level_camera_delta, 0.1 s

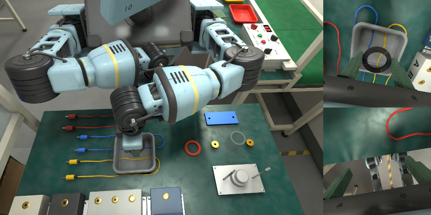R -13 597 436, 1 100 0, -99 1 -11, 110. L -66 552 229, 0 100 0, 7 0 -100, 57. Base. Camera 644, 2 83 55, 100 -2 0

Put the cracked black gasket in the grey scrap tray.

R500500500 L493502501500500500495
